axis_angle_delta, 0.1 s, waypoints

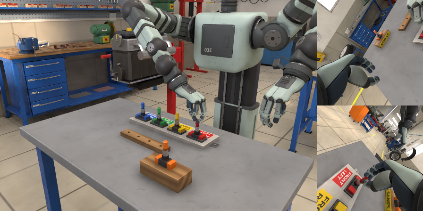R 410 108 85, -4 12 -99, 1 99 12, 5, tips 13 31 103, 20 48 105, 5 48 105, -8 36 47. L 432 346 152, -1 -1 -100, -97 26 1, 20, tips 12 -23 104, 20 -55 105, 5 -55 105, -8 -34 55. Base. Camera 1074 538 411, -70 -63 -34, -67 74 0

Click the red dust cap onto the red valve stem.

right position: 0.0 0.0 -0.3; rotation: -0.80 0.59 -0.09 0.4; gripper: 0.0; thumb: 0.1 1.6 -0.6; index: -0.2 -0.8 -0.3; middle: 0.0 -0.6 -0.3; ring: 0.0 -0.1 0.1
left position: 0.0 0.0 0.0; gripper: 2.0; thumb: 0.0 0.0 0.0; index: 0.0 0.0 0.0; middle: 0.0 0.0 0.0; ring: 0.0 0.0 -0.1
base: 0.1 0.0 0.0
